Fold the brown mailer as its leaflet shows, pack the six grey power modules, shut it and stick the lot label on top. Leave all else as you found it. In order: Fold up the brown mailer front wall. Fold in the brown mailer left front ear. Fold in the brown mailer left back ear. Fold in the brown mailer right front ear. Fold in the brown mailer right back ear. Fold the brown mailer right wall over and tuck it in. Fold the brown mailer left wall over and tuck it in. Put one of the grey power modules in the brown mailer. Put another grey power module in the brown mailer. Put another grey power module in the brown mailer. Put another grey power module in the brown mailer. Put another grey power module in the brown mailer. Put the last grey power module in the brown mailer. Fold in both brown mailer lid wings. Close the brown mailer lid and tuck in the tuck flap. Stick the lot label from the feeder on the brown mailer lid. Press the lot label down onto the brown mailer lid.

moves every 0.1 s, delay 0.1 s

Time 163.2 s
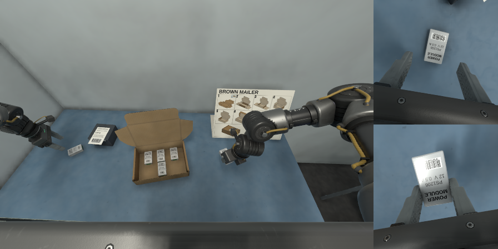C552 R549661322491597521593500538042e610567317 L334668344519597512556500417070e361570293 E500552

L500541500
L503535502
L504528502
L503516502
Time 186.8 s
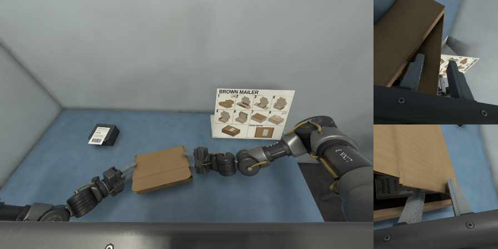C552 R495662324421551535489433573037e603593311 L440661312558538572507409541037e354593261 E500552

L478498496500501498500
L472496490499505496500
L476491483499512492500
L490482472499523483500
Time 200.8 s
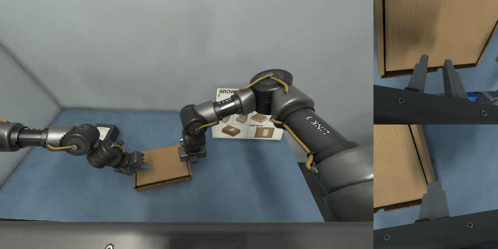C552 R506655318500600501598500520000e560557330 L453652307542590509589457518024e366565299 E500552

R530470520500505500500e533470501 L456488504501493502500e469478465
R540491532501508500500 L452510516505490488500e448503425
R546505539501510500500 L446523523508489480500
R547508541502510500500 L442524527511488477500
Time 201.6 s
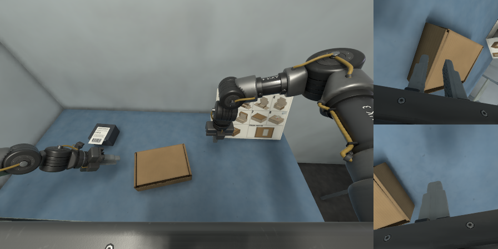C552 R538648343499600504600501498000e591551327 L413657321564568536562427529024e343565258 E500552

L436515526511488478500
L435514524511489479500
R499500499 L444511518509491482500
L455507516508492484500
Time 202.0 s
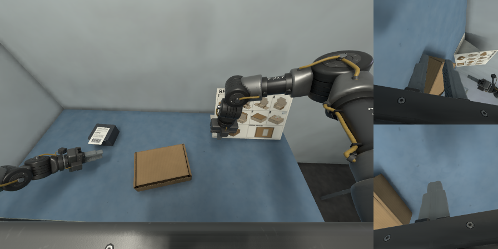C552 R540649344499600505600501497000e592551327 L389662331573541554533409525024e347579259 E500552

L461505515507493486500
L465506512506494488500
L467507510505494490500
L468508509504494491500
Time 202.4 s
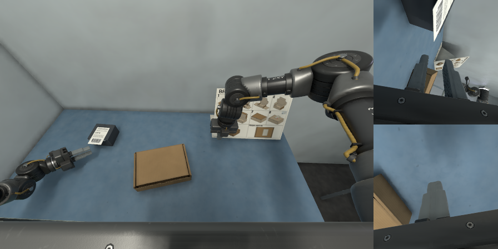C552 R539649344499600505600501497000e591551326 L372664337574523563515403519024e358603258 E500552

L469508508504494491500
L477505506504495491500
L490501503
hold
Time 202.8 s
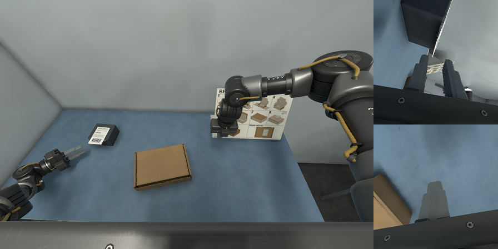C552 R539649344499600505600501497000e592551326 L361666340572511569502401514024e372614267 E500552

hold
L500500500500499500500
hold
hold
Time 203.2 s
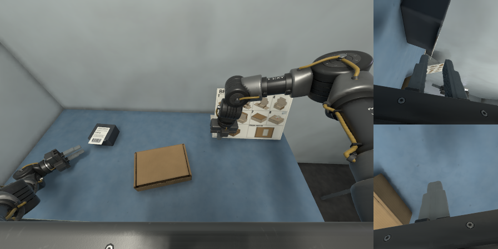C552 R539649344499600505600501497000e592551327 L361666340571511569501401514024e372615267 E500552

L510502510e498499498
L520503518e498499498
L523503521
L519502518
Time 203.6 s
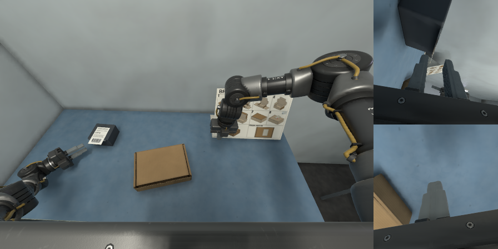C552 R539649344499600505600501497000e592551326 L365667344571511570501401514024e371614266 E500552

L516503516
L515502514
L509501509
L503500503
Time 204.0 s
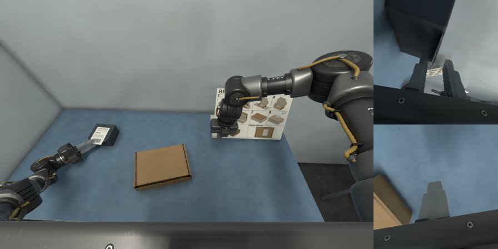C552 R539649344499600505600501497000e592551326 L372668350571511570501401514024e373615269 E500552

hold
hold
hold
hold
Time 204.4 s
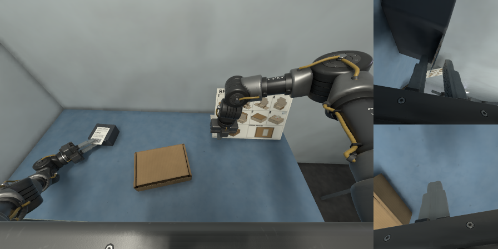C552 R539649344499600505600501497000e592551326 L373668351571511570501401514024e373615269 E500552

L500500500500500500476
hold
hold
hold
hold
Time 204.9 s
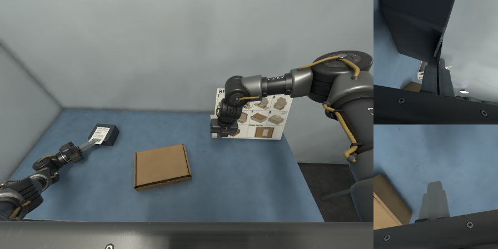C552 R539649344499600505600501497000e592551327 L373668351571510570501401513000e373615269 E500552

hold
R519500501 L500493499
R536500502500499500500 L500485497
R532500502 L499476494
R514500500 L500473490
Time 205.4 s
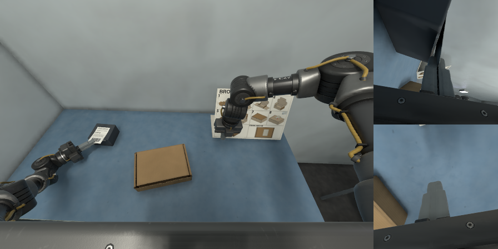C552 R547649344499600505600501497000e598551324 L373666351571511570501401514000e370613266 E500552

L500470486
R498500500500500499500 L504470483
L525472488500499499500
L549478496
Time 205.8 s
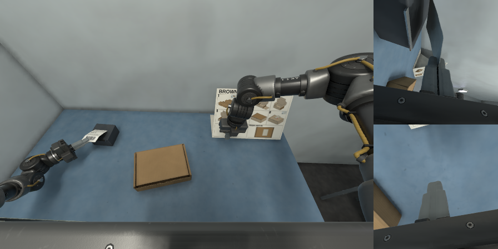C552 R550649345500600505600501498000e600551324 L374653345571511570501401514000e353595256 E500552

R502500500 L566483501500499500500
L570486504
L569489505
L568490506500500500500
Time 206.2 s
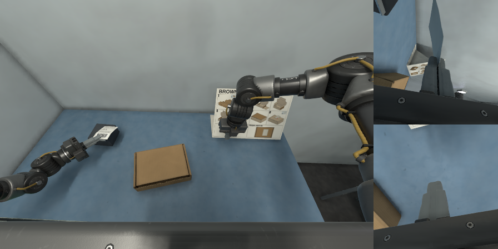C552 R549649345500600505600501498000e599551324 L396647346569511571501401514000e349587256 E500552

L569489506500499500500
L568488506
L569488505500499500500
L569488505
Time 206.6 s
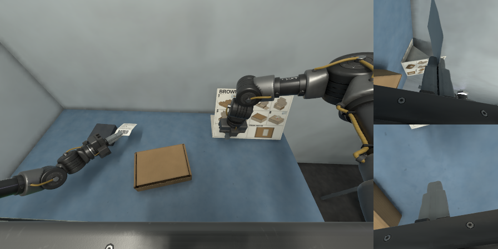C552 R549649345500600505600500498000e600551324 L427642348568511572501401514000e353591262 E500552

L569488505e521521524
L568489506500499500500e525523527
L567489506e530526527
L568489505500499500500e534528527
